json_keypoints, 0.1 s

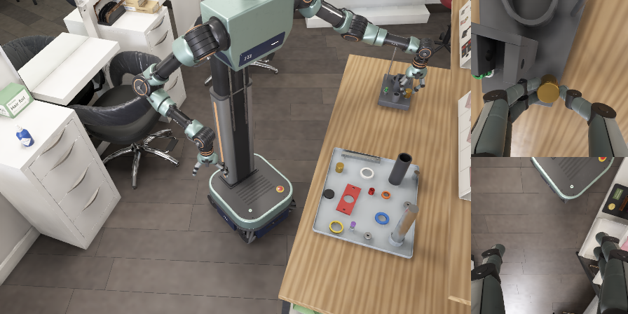R 160 -338 817, 0 0 -100, 64 77 0, 126, tips 0 -75 146, 12 74 147, -12 74 147. L 453 648 917, 0 0 -100, 75 67 0, 23, tips 0 20 146, 12 -20 146, -12 -20 147. Base. Camera 1074 -809 2129, -53 36 -77, 62 79 -6
{"right": {"points": [159.6, -337.3, 936.6, 112.7, -393.7, 816.8, 206.4, -281.6, 816.3], "thumb": [0.0, -74.9, 145.6], "index": [11.5, 73.7, 146.7], "middle": [-11.5, 73.7, 146.7]}, "left": {"points": [453.1, 648.4, 1037.0, 468.7, 662.6, 916.9, 436.8, 634.1, 917.0], "thumb": [0.0, 20.2, 145.5], "index": [11.5, -19.8, 146.3], "middle": [-11.5, -19.6, 146.7]}, "base": [0.0, 0.0, 0.000]}

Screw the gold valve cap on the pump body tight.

{"right": {"points": [159.5, -337.7, 936.5, 112.6, -393.9, 816.6, 206.3, -281.8, 816.4], "index": [11.5, 73.6, 146.8], "middle": [-11.5, 73.6, 146.8]}, "left": {"points": [453.1, 648.3, 1037.6, 467.9, 664.4, 917.5, 437.4, 632.0, 917.6], "thumb": [0.0, 21.2, 145.5], "index": [11.5, -21.8, 146.3], "middle": [-11.5, -21.6, 146.7]}}
